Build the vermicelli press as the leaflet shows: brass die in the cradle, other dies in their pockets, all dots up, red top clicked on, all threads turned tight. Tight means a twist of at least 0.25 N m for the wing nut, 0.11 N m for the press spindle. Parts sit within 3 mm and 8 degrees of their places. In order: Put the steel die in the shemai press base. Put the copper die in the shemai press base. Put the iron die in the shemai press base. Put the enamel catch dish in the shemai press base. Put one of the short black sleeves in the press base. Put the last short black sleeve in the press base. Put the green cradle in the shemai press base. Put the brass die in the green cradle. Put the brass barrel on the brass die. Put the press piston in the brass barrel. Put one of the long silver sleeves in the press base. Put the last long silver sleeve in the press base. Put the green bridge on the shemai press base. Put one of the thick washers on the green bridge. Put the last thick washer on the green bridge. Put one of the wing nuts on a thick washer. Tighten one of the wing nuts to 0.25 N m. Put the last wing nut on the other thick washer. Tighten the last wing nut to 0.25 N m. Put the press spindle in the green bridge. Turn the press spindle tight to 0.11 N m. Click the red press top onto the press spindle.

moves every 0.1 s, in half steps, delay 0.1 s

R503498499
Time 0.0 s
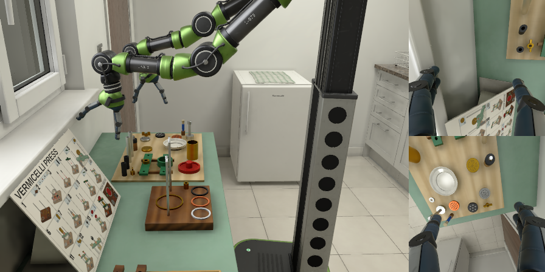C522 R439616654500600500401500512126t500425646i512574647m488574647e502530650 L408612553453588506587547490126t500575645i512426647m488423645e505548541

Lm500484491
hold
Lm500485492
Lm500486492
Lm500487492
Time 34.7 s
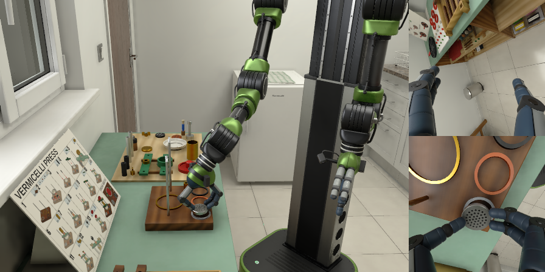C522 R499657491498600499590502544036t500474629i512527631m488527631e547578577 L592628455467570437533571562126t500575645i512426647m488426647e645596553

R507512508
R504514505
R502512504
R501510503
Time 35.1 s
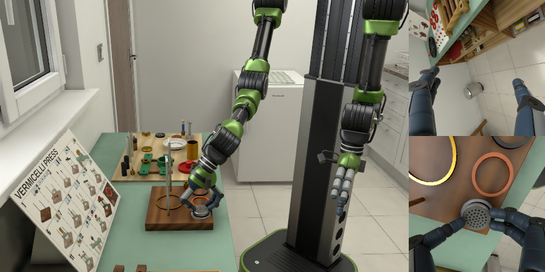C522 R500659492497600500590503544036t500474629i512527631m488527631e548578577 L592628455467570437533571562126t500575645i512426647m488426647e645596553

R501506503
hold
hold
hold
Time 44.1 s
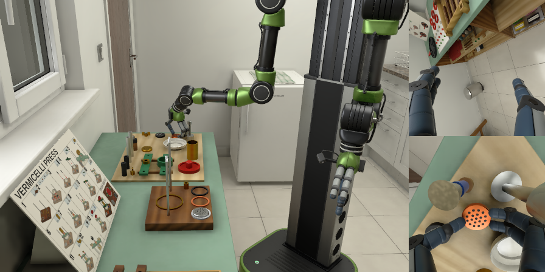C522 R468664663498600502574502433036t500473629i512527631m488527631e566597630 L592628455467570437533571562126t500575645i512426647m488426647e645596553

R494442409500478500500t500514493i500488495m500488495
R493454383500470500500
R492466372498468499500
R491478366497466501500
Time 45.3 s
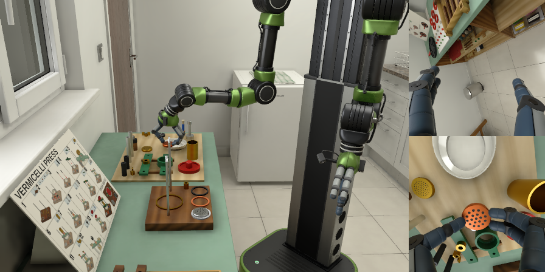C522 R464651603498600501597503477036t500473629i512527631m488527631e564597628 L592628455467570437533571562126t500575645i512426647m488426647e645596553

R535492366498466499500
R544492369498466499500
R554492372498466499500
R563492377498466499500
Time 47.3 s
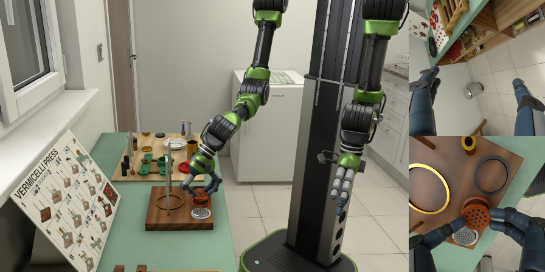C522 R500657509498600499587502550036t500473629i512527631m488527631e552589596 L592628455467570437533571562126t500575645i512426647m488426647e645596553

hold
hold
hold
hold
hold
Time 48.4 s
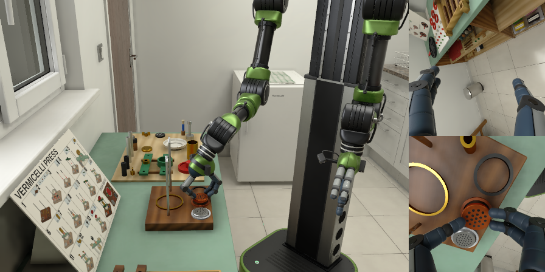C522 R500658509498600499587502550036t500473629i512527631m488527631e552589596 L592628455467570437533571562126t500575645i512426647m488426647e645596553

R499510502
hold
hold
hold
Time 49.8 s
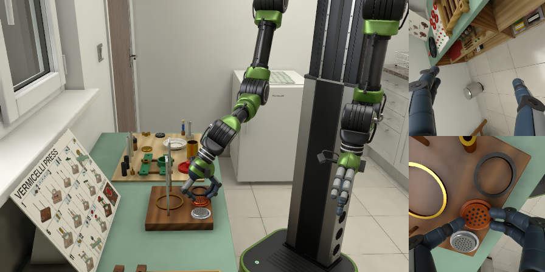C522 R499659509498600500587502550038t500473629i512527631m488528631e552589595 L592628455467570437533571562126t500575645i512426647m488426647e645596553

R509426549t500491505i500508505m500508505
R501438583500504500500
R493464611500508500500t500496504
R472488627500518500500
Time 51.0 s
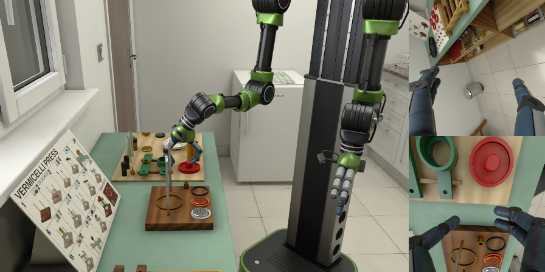C522 R480649560498600499599502514056t500463635i512536636m488536636e561596622 L592628455466570437533571562126t500575645i512426647m488426647e645596553

R433506623502534501500
R435506624502536501500
R439506624502536501500
R444506627502536501500
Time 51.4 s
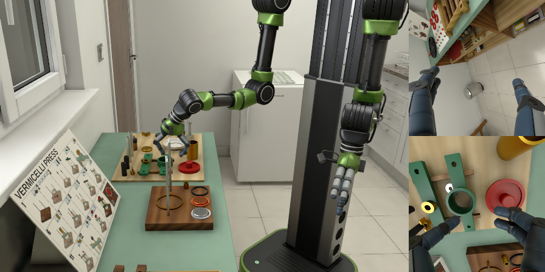C522 R469650581498600500600502494056t500463635i512536636m488536636e561596625 L592628455467570437533571562126t500575645i512426647m488426647e645596553

R449506630501534503500
R455506633501534503500
R461506634502536501500
R465506634502536501500
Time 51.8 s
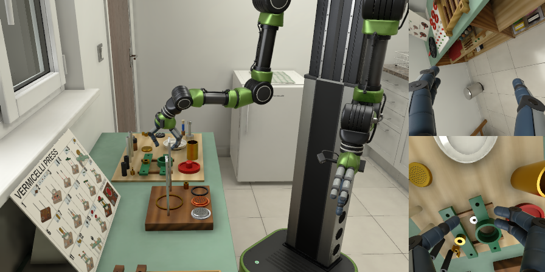C522 R460652603498600500596502473056t500463635i512536636m488536636e560596627 L592628455467570437533571562126t500575645i512426647m488426647e645596553

R469506636502536501500
R473506637502534501500
R475506638502534501500
R477506639502536501500
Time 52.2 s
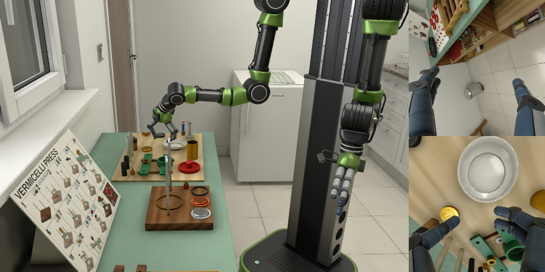C522 R455653626498600501589502454056t500463635i512536636m488536636e558596628 L592628455467570437533571562126t500575645i512426647m488426647e645596553

R477506639502536501500
R478506637502536501500
R477510634502534501500
R477516630502534501500
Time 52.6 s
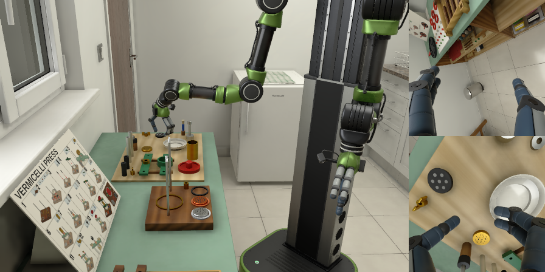C522 R451654649498600501577503436056t500463635i512536636m488536636e553595630 L592628455467570437533571562126t500575645i512426647m488426647e645596553

R480522620502530501500
R486526591502522501500
R492526560502514501500
R497518530
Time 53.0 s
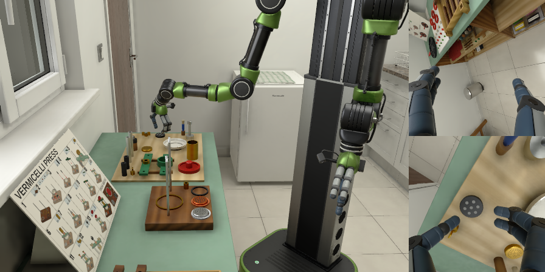C522 R447658668498600502566503425056t500463635i512536636m488536636e545594634 L592628455467570437533571562126t500575645i512426647m488426647e645596553

hold
hold
hold
hold
hold
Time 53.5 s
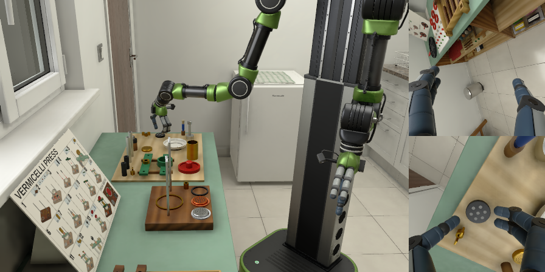C522 R447660670498600503564503423056t500463635i512536636m488536636e543593635 L592628455467570437533571562126t500575645i512426647m488426647e645596553

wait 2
R503510499
R503522499
R501528498
R500526500498500499500
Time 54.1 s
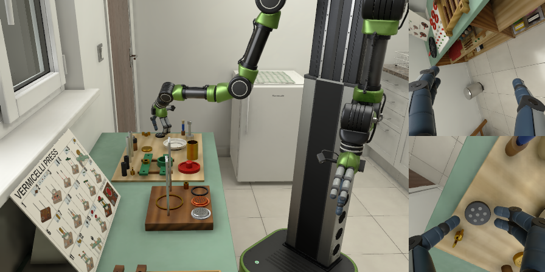C522 R447663670498600503564503424056t500463635i512536636m488536636e543593635 L592628455467570437533571562126t500575645i512426647m488426647e645596553

R500518500
hold
hold
hold
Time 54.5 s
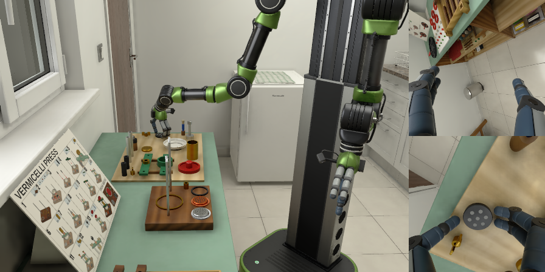C522 R447666670499600502564502424056t500463635i512536636m488536636e541593636 L592628455467570437533571562126t500575645i512426647m488426647e645596553

R504500500t500504495i500496495m500495495
Rt500505495i500495495
Rt500505496i500495496m500495496
R502500501t500504498i500496498m500496498
Rt500504499i500496499m500495499
Rt500505500i500495500m500495500
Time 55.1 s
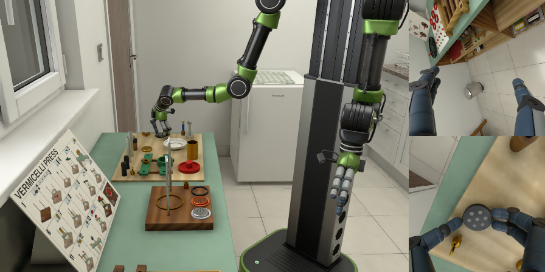C522 R447666670499600502564502424045t500469630i512530631m488530631e541593636 L592628455467570437533571562126t500575645i512426647m488426647e645596553

Rt500505500i500495500m500500501
Rt500499500i500498500m500501500
Rt500503498i500497498m500497498
Rt500504498
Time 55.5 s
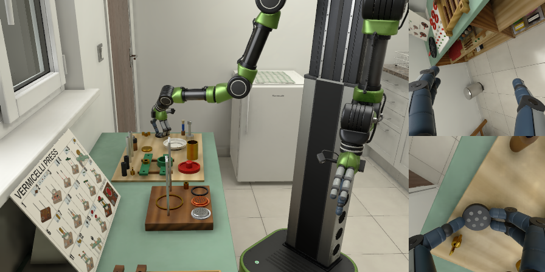C522 R447666670498600502564502424039t500472629i512527631m488528630e541593636 L592628455467570437533571562126t500575645i512426647m488426647e645596553

Rm500496499
Ri500497499
Rt500504499i500496499m500496499
hold
Rt500505499i500495499m500495499
Rt500506498i500495498
Ri500494498m500494498
Rt500507497m500493498
Rt500508497i500493498
hold
Rt500509496i500492497m500492497
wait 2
R503492499t500511496i500491497m500491497
R501482498
R504464489t500512494i500490496m500490496
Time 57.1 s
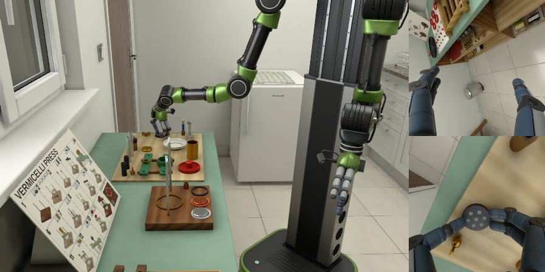C522 R447666670499600502564502424036t500474629i512527631m488527631e541593636 L592628455467570437533571562126t500575645i512426647m488426647e645596553

R508446474500496500500
R516438443500486500500
R524440413500476500500t500514493i500489495m500488495
R532452387500470500500
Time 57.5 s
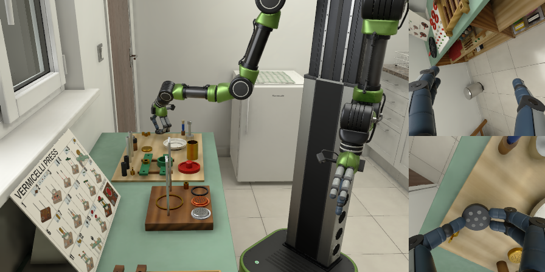C522 R448659666498600502566502425036t500474629i512527631m488527631e545594634 L592628455467570437533571562126t500575645i512426647m488426647e645596553

R536466376500466500500
R537478369500466500500
R538486368500466500500
R536488367498464499500
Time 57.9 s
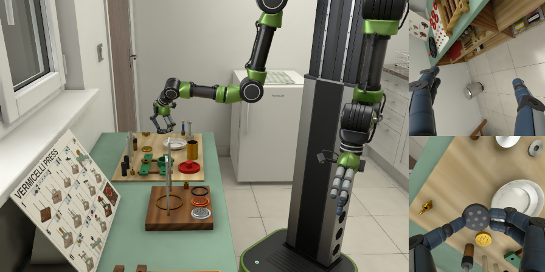C522 R453652646498600502579503439036t500474629i512527631m488527631e555596630 L592628455467570437533571562126t500575645i512426647m488426647e645596553

R538490368498464499500
R538492368498464499500
R539492366497466501500
R541492367497466501500
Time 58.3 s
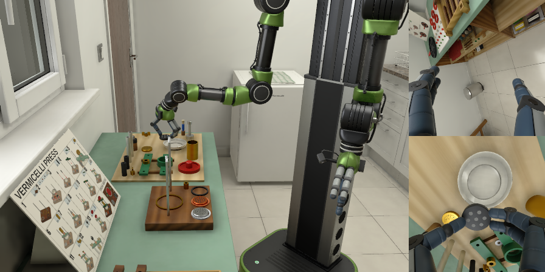C522 R459651623498600502590503457036t500474629i512527631m488527631e561596628 L592628455467570437533571562126t500575645i512426647m488426647e645596553

R543492368498464499500
R546492370498464499500
R550492372498464499500
R552492371498466499500
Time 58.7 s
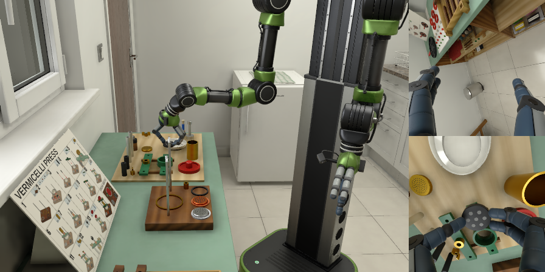C522 R466650600497600502597503476036t500474629i512527631m488527631e564597628 L592628455467570437533571562126t500575645i512426647m488426647e645596553

R554492372498466499500
R556490373498464499500
R558492374498464499500
R560492373498464499500
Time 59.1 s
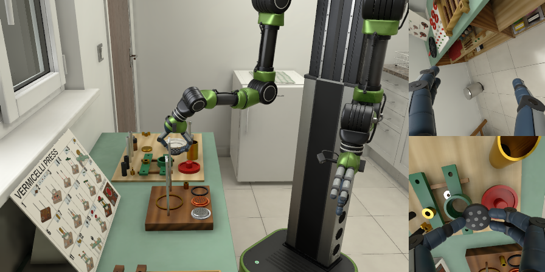C522 R475648579497600501600503496036t500474629i512527631m488527631e564597627 L592628455467570437533571562126t500575645i512426647m488426647e645596553

R560492373498466499500
R562492374498466499500
R561494376498466499500
R561500376498464499500
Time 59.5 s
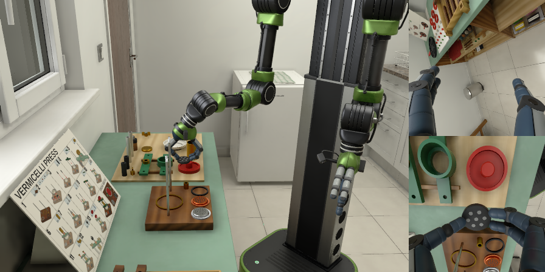C522 R484647557497600501599502517036t500474629i512527631m488527631e562596623 L592628455467570437533571562126t500575645i512426647m488426647e645596553

R560508378498464499500
R557524387498468499500
R549538401498472499500
R534546432
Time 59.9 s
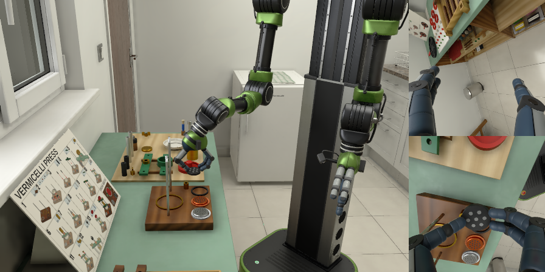C522 R494649536498600500593502537036t500474629i512527631m488527631e559595615 L592628455467570437533571562126t500575645i512426647m488426647e645596553

R520544461
R509530484
R504514498497498501500
hold
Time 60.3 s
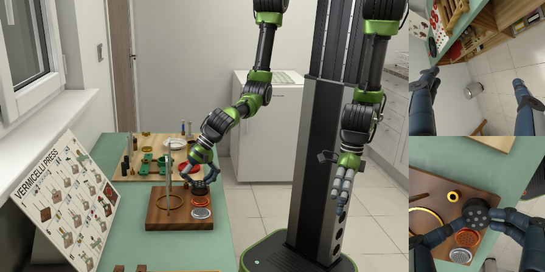C522 R499656527498600500590502543036t500474629i512527631m488527631e557594610 L592628455467570437533571562126t500575645i512426647m488426647e645596553

hold
hold
hold
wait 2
R501506503
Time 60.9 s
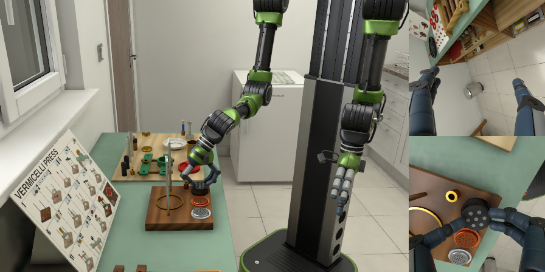C522 R499657527498600499590503544036t500474629i512527631m488527631e558594611 L592628455467570437533571562126t500575645i512426647m488426647e645596553

R501514503
R502520501
R500518500
hold
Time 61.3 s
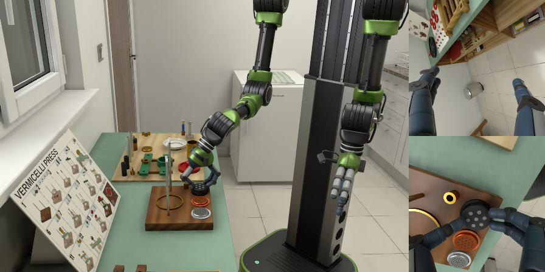C522 R499659527498600499590503544036t500474629i512527631m488527631e557594611 L592628455467570437533571562126t500575645i512426647m488426647e645596553

hold
hold
R501498503
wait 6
Rt500507497i500494498m500494498
R502494501t500501500i500499500m500499500
R502480501t500498500i500502500m500502500
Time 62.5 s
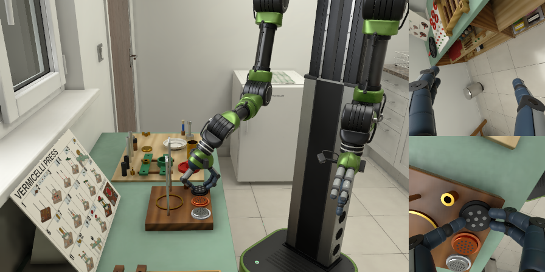C522 R499661527498600499590503544036t500474629i512527631m488527631e557594611 L592628455467570437533571562126t500575645i512426647m488426647e645596553

R501464507500502500500t500497500i500503500m500503500
R501452535501508498500t500493501i500506501m500506502
R499446566501518498500t500486512i500513512m500513513
R498452598501526498500t500483515i500519515m500519515
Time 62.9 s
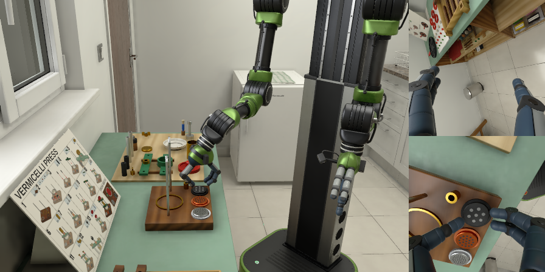C522 R499656528498600499590503543042t500470629i512529631m488530631e558595612 L592628455467570437533571562126t500575645i512426647m488426647e645596553

R495462619500532500500t500477513i500520511m500523511
R491474630501534498500t500475506i500523505m500525504
R482478633501536498500t500475503i500525502m500525501
R475480630503536499500m500517500
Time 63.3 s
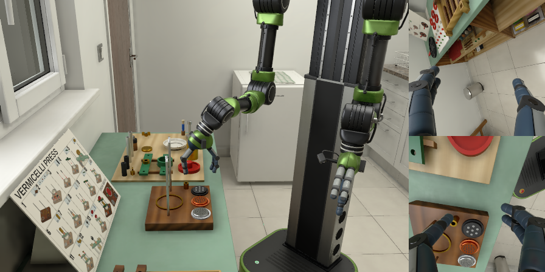C522 R498649546498600499596502527095t500444645i512554646m488557647e564596624 L592628455466570437533571562126t500575645i512426647m488426647e645596553

R468480629502536501500t500490500i500510500
R465480627502536501500t500496499
R460480627500534500500
R459480626501534498500
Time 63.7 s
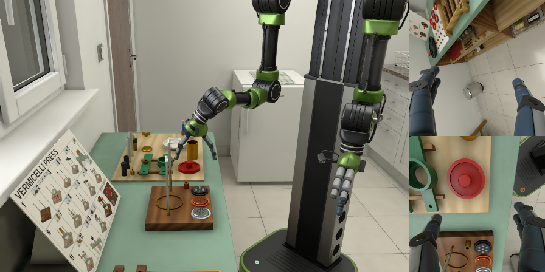C522 R493646568499600499600501506126t500426646i512574647m488574646e570597632 L592628455467570437533571562126t500575645i512426647m488426647e645596553

R456480627503536499500
R454478626503536499500
R452480625503536499500
R452480625502536501500
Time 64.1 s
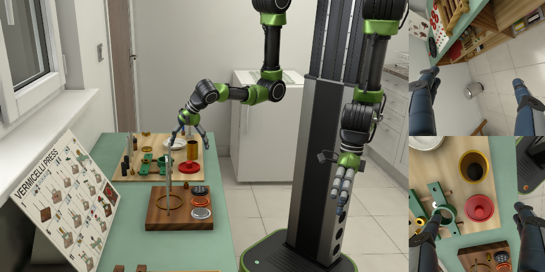C522 R486642590500600500599500485126t500426645i512574647m488574646e575596634 L592628455467570437533571562126t500575645i512426647m488426647e645596553

R452482625502536501500
R454484626502536501500
R452494625503534499500
R453512623503534499500
